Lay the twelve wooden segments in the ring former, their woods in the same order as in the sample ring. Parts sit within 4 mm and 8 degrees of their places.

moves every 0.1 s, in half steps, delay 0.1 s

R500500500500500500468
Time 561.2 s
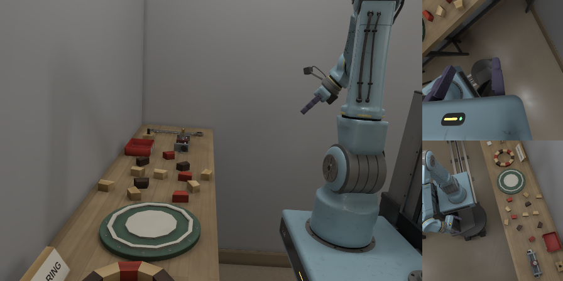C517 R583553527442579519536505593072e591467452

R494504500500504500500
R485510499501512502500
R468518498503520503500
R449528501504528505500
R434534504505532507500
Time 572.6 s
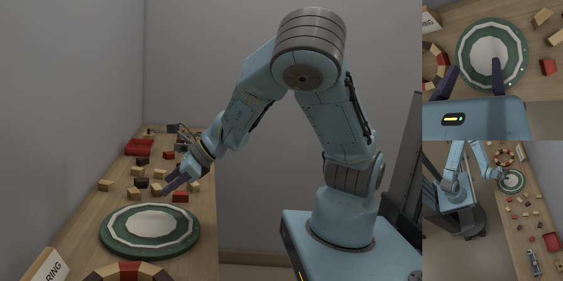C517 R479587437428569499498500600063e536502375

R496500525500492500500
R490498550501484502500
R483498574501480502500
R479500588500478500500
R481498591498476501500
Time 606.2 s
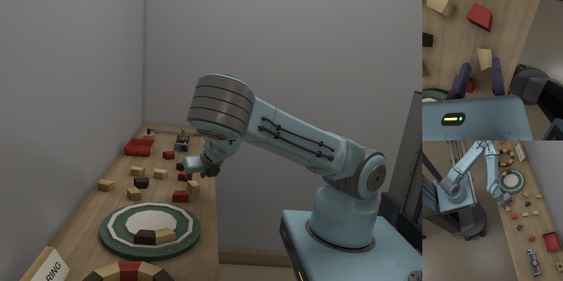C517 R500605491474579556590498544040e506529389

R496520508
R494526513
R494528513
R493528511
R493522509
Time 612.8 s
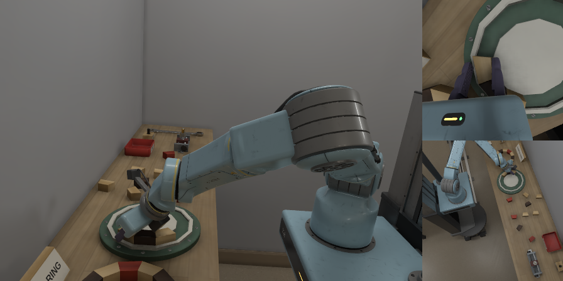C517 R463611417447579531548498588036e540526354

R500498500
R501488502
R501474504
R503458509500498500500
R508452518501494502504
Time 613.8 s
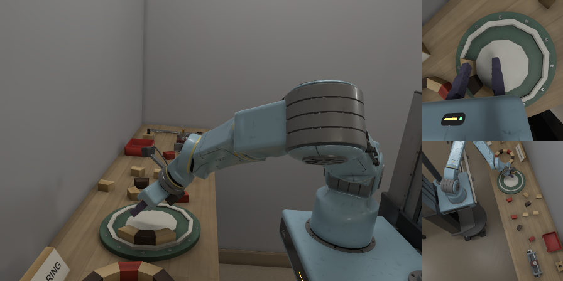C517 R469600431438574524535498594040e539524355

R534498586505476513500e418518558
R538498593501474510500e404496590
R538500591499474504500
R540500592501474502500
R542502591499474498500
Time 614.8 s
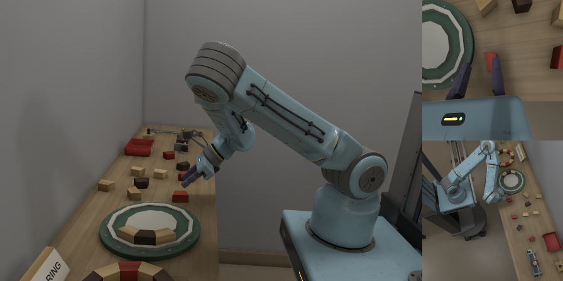C517 R488602474428570494490498600040e504517414

R502514506
R501512502
R500508500
R500504500
R500502500
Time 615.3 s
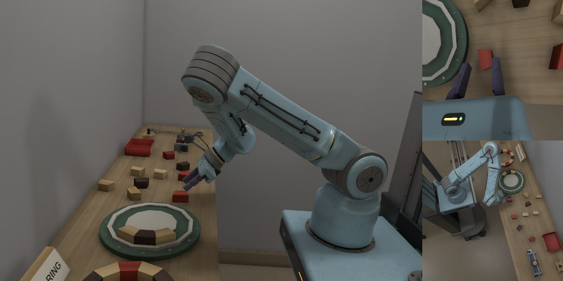C517 R488605476429570493488498599040e501519420

hold
hold
R496508499
R489518498e489526491
R482526498
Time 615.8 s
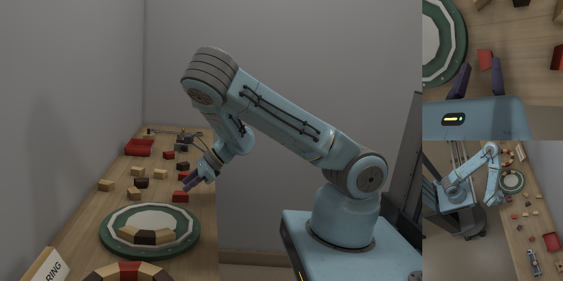C517 R488607476429570493488498599040e501520420

R482530496
R484526497500498500500
R488522496
R495514498
R499508498
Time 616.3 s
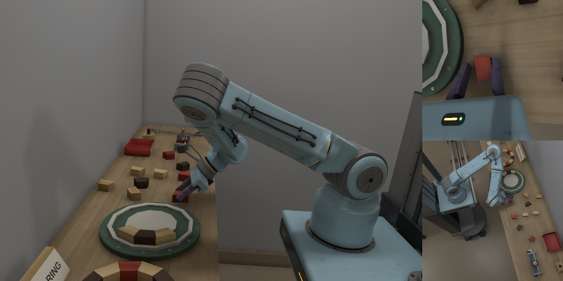C517 R484614475429570492487498599040e497527418

hold
hold
R500500500500500500478
hold
hold
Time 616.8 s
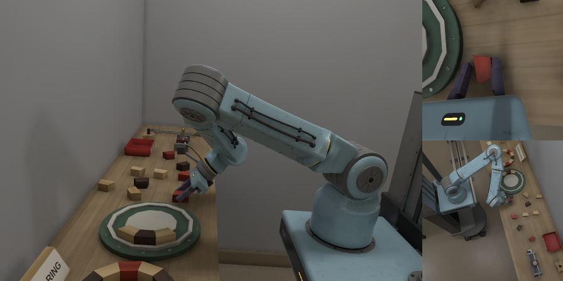C517 R484614475429570492487498599033e497528418

hold
hold
hold
R500488500
R499470498500502500500
R498446494500504500500
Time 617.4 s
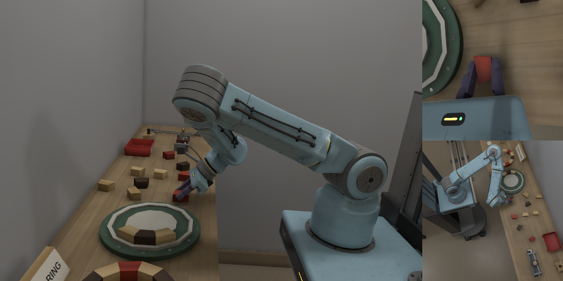C517 R484613475429570492487498599027e497528418

R494430489500508500500e534450450
R487432475499518503500
R478448461500528506500
R471470453501532510500
R470488449503532514500
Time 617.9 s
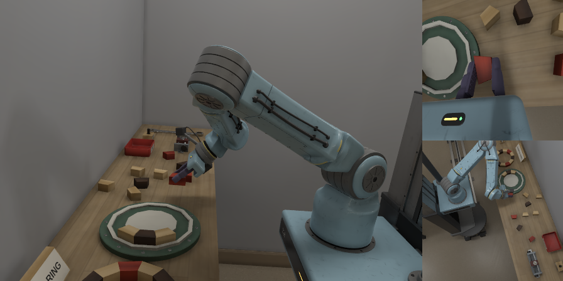C517 R481597470427568501501499600027e506518401

R470498449503532516500
R469498447503532516500
R471500447505532513500
R472500448504532511500
R471500447502534506500
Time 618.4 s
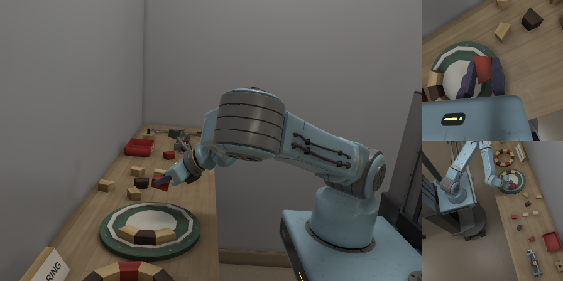C517 R473595456423558526530498595027e519533368

R474502448502532499500
R476504449501530496500e563492455
R477502451498530494500
R477502453495530491500
R479502457492528490500
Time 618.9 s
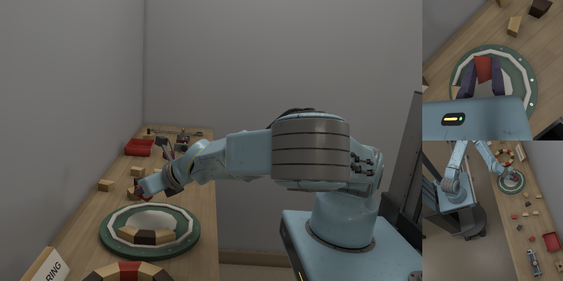C517 R466596442433558548557498582027e537532353

R479502458492526490500
R479502457493524492500
R479500457491526493500
R482504460492528494500
R484506465494528496500e472472554
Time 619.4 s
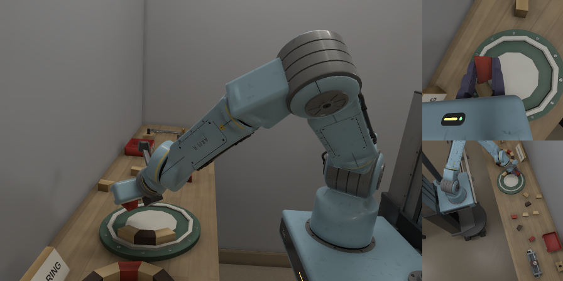C517 R460597429452566558576498565027e537508369

R489510474497520497500e476492534
R494512487499512498500e482502517
R498514494e486506507
R497512499500502500500e491504505
R501506502e494500506
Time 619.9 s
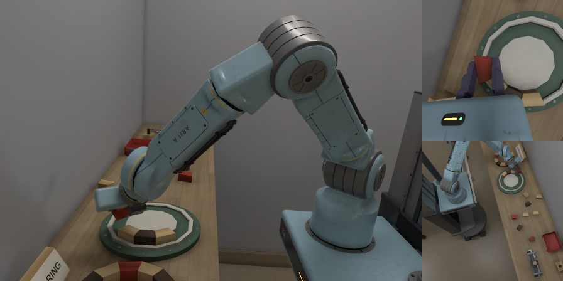C517 R457600423464569563586498552027e531505377

R500504500e496498506
R500502500
hold
hold
hold
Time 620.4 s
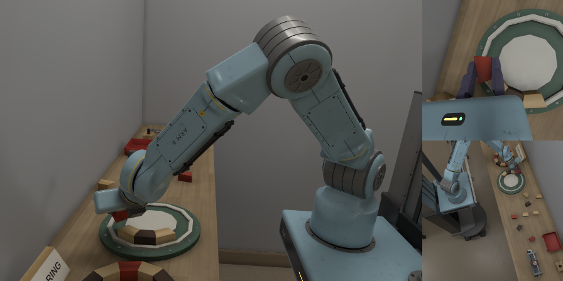C517 R457601424464569563586498551027e530505378

R501508502
R503516503
R503520501
R502522499
R502526499
R502524499
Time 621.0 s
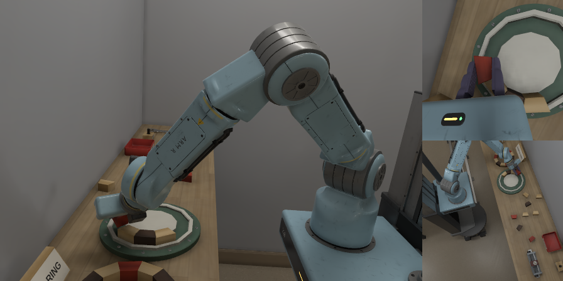C517 R458605424464569563586498551027e529508376

R504520499
R502516499
R500512500
R500510500499500498500
hold
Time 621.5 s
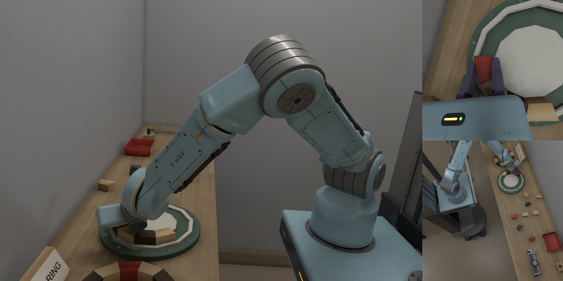C517 R458610424464569563586498551027e528513373

R503502501
hold
hold
R500500500500500500500
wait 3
R500500500500500500510
R500500500500500500509
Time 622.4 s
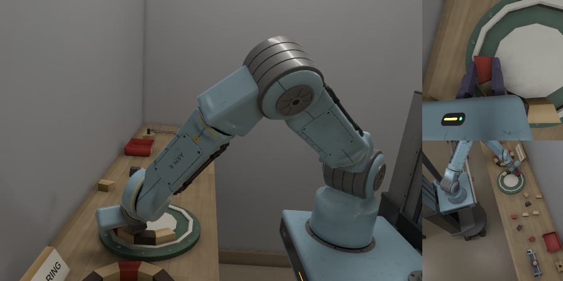C517 R458611424464569562586498551027e527513373

hold
hold
R500496500
R503484501
R504470505500498500500
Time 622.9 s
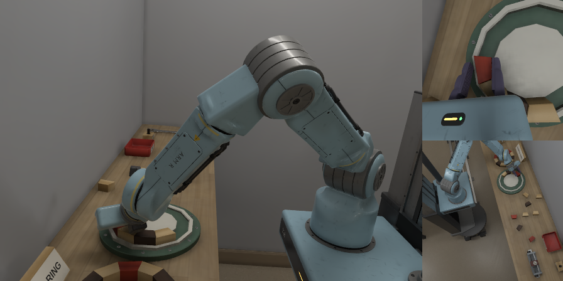C517 R458610424464569562586498551036e527513374

R498454511500494500500
R490454525500488500504
R477472550499478498500
R469490570496470495500
R464498585494468494500
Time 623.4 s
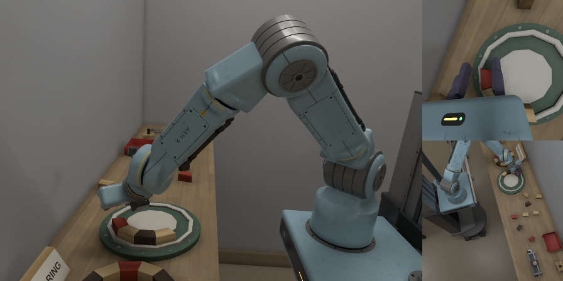C517 R455601432457570557578498562040e529505379

R464500593494466494500
R462502593494466496500
R461502590497466499500e446550516
R459500595501466504500
R460498592505466509500
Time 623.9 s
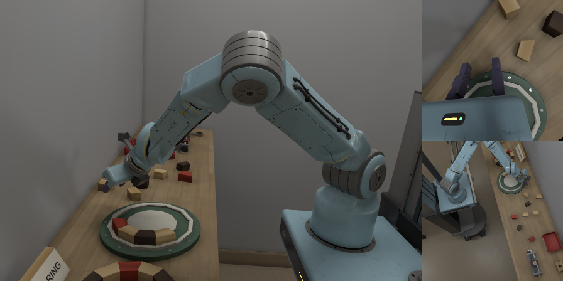C517 R444601457445574538555498584040e517511388

R460498592506464513500
R460502588505466515500
R467506575505468513500
R475510557503472509500
R485514535500482506500
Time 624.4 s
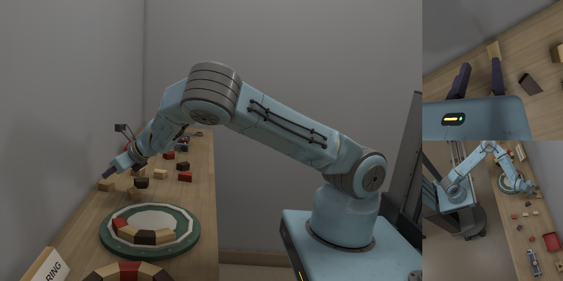C517 R434602479428566521527498596040e502525402

R491516518499490504500
R496514508
R499512503500498500500
R500508500
R499504498
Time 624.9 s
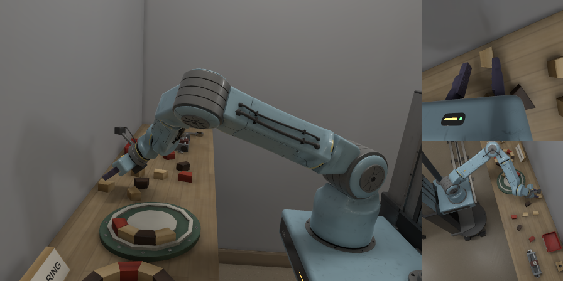C517 R433605483425565516519498598040e498530410

hold
hold
hold
R494510502
R489520504500502500500
R482526504e489532499
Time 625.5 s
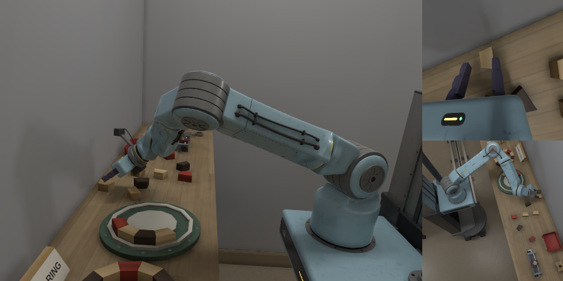C517 R432607483425565516520499598040e497531410

R482528504500502500500
R484528501
R487520500
R492514501
R496508501
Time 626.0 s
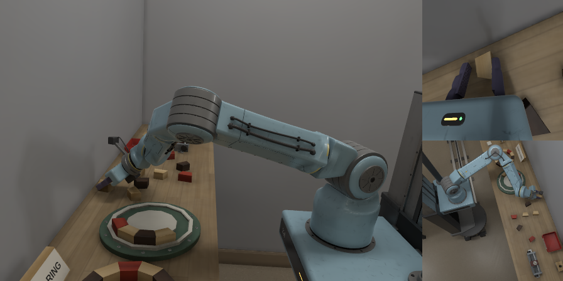C517 R428614483426565517521499598040e495538411

hold
hold
R502500499502500499478
hold
R500500500500500500500
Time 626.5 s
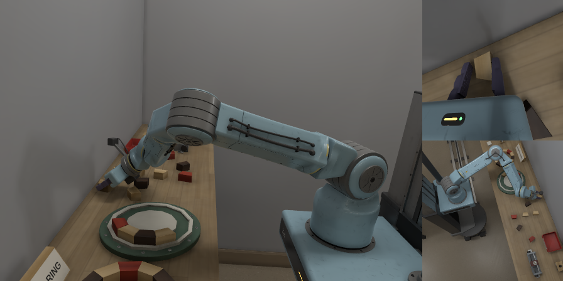C517 R428614483426565517521498598032e495539411

hold
hold
hold
R500488500
R499470498
R501446496500496500500
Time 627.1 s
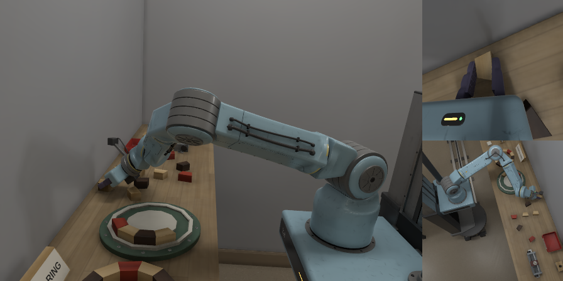C517 R427613483426565517521498598027e495538411

R503430490500490500500
R507432478500478500500e522440509
R510448467499468498500e519450512
R510470461497462499500
R513488457498462501500
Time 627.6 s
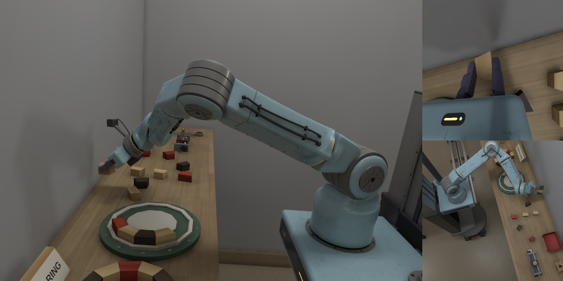C517 R429598479424565506506498600027e500524412

R514498455498462501500
R513502453500462500500
R515502457500462500500
R514502455499460498500
R514500455497462499500
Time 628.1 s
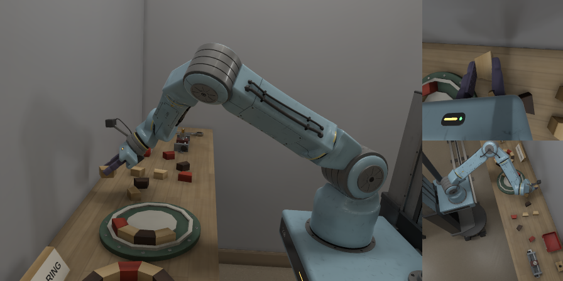C517 R433596467427565478470498595027e502517418

R517500456498462501500e502492518
R517500456500460500500
R517500456500460500500
R517500458498462501500
R517502456499462498500
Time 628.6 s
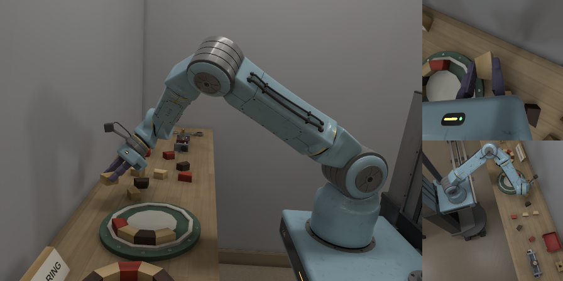C517 R437596455440565453438499578027e504514423

R517502458499462498500
R517500458500462500500
R518498460500462500500
R517500458500462500500
R519500457500462500500
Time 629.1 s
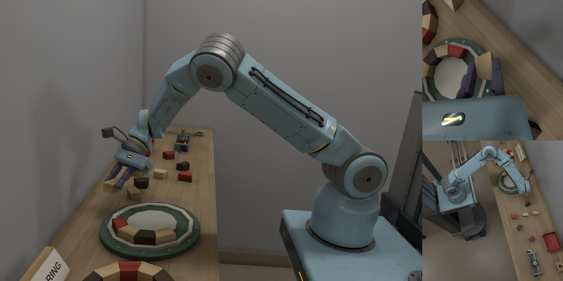C517 R442596443460565435414499551027e504512427

R520500459500462500500
R518502460499462498500
R517504463499462498500
R516506467500464500500e494512500
R514508474500468500500e491514499
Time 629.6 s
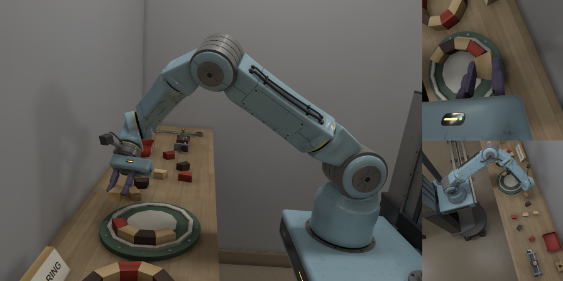C517 R447597431487565425401500517027e504513429

R511512482500478500500
R505512490498486501500
R502512495
R500512500
R501508502
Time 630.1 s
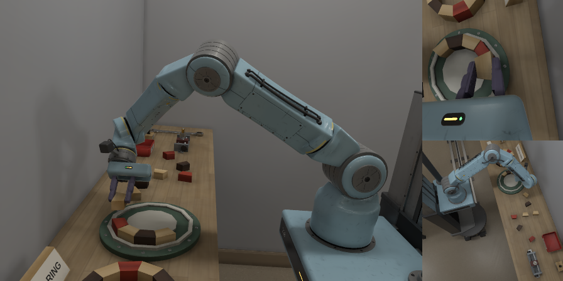C517 R449600427501564423400499498027e502516430

R500504500
R500502500
hold
hold
R500506500
R499514498
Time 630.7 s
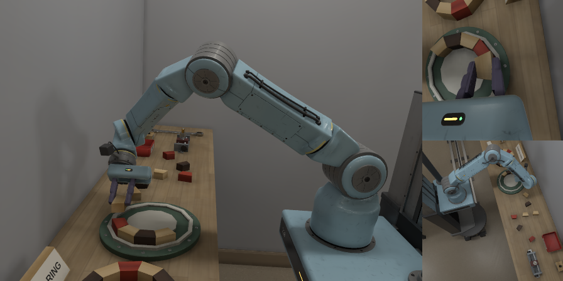C517 R449601427501564423400499498027e502517430

R499520498
R500524500
R502526499
R501524497
R501520497
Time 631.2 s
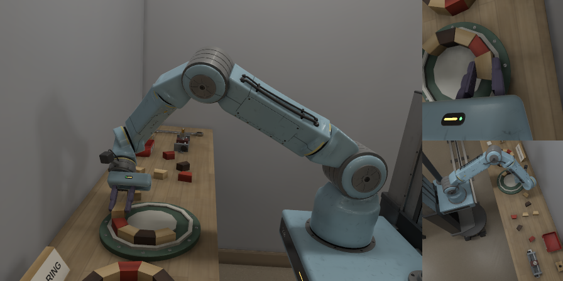C517 R450606427501564423400499498027e500520430

R501516497
R500512500
R500510500
hold
hold
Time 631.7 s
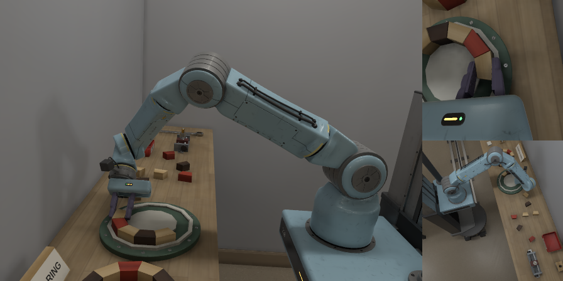C517 R450611426501564423400499498027e499522430

R500502500500500500510
R500502500500500500509
hold
hold
R500496500
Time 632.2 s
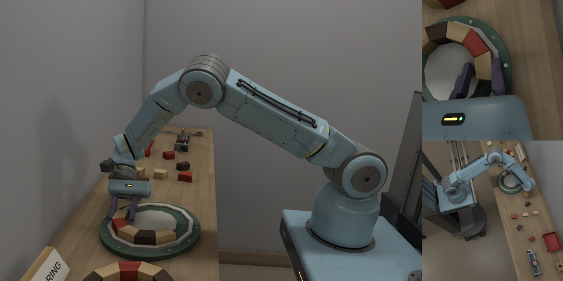C517 R450611426501564423400499498036e498523430

R498486501
R498472501
R500458506500502500500
R507452519500506500504
R514464546500512500500
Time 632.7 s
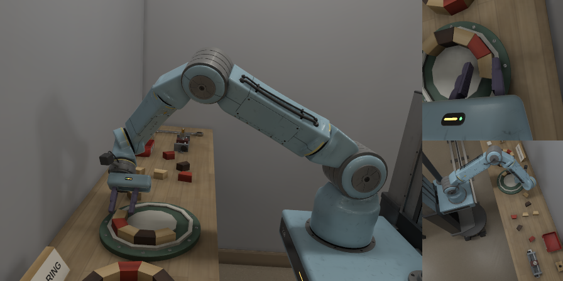C517 R450605427500564423400499499036e500519430

R522484571500518500500e512482528
R526496588500520500500
R531498597500520500500
R531500603502520499500
R533502601502522499500
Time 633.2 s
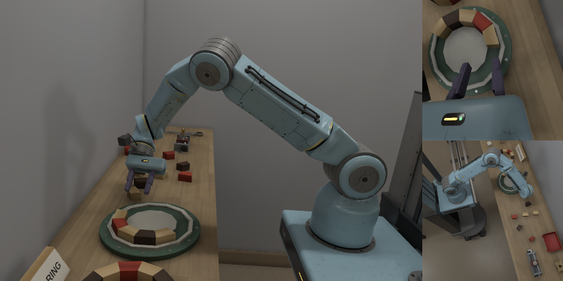C517 R456600447488564424401499515040e504513440

R532502599500522500500
R533502601500520500500
R531502602500520500500e509508556
R530500600500522500500
R530500600500522500500
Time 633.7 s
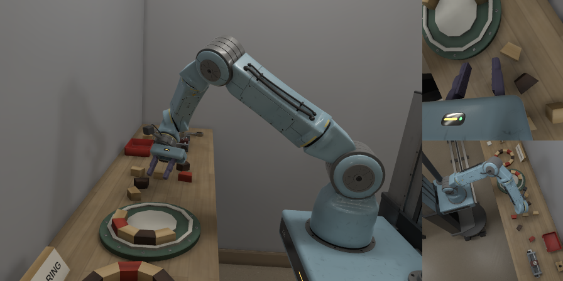C517 R464600475473565429406499535040e507513456

R533500603502522499500
R533500603502520499500
R530500600500520500500
R531500603500522500500e518522559
R533500601500522500500e517524555
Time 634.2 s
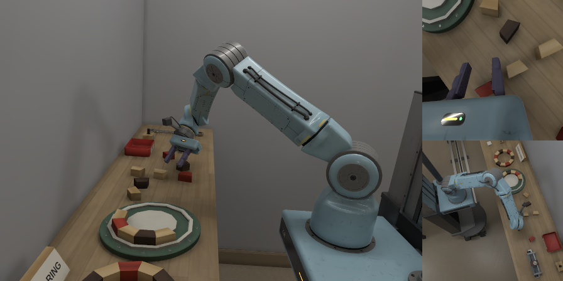C517 R473600503460565436415499553040e512517474

R533502601502522499500
R532504599502522499500
R528506588500520500500
R522510571500518500500
R514514546500514500500
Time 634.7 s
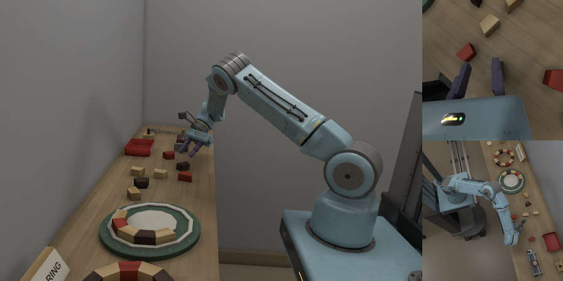C517 R481601530448565445427500569040e518523489

R507518525500508500500
R501516510502504499500
R501512502
R500508500
hold
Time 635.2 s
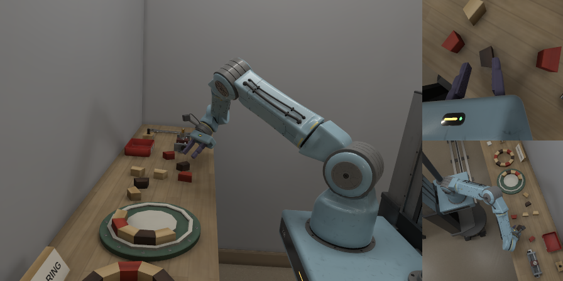C517 R483605536444566449432499574040e519527493

R500502500
hold
hold
hold
R494508496
R490518491
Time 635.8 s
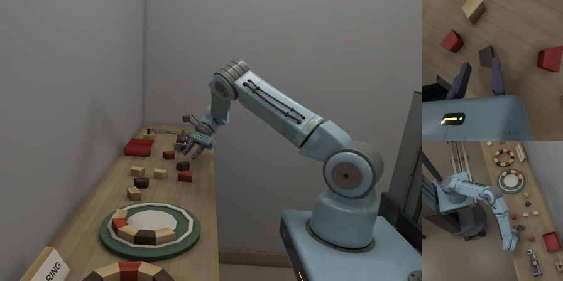C517 R483606536444566450432499574040e519528493

R487526487
R485528486
R487528486
R492522488501500502500
R498514494
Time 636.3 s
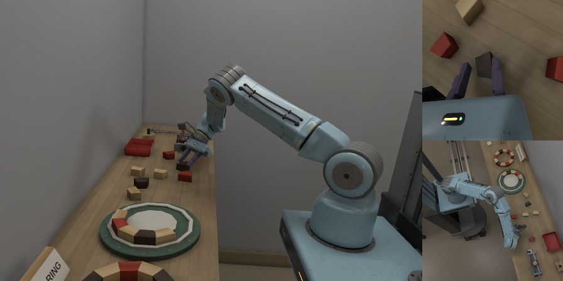C517 R480613533444566449432499574040e516532492

R499508498
hold
hold
R500500500500500500478
hold
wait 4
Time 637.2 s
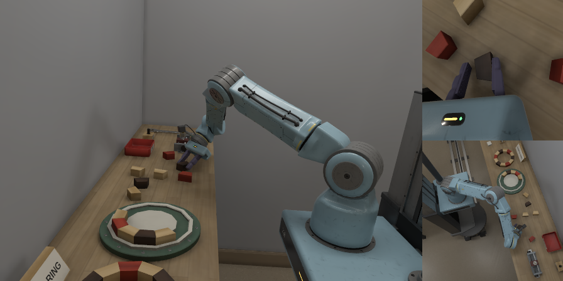C517 R480614532444566450432499574040e515533492

hold
hold
hold
hold
R500486500
